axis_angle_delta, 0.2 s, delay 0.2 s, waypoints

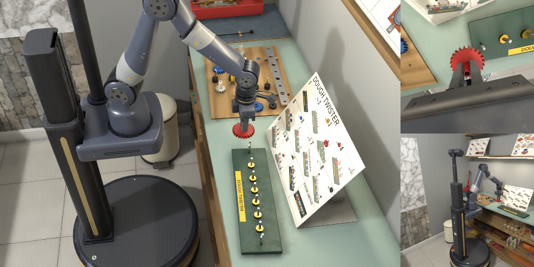R 452 -126 113, 0 1 -100, -3 -100 -1, 15. Base. Camera 192 -1176 1162, 7 70 -71, 99 -12 -2

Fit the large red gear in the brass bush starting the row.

position: 0.9 -9.4 -0.1; rotation: -0.09 0.05 -0.99 2.7; gripper: 1.0
base: 0.0 0.0 0.0
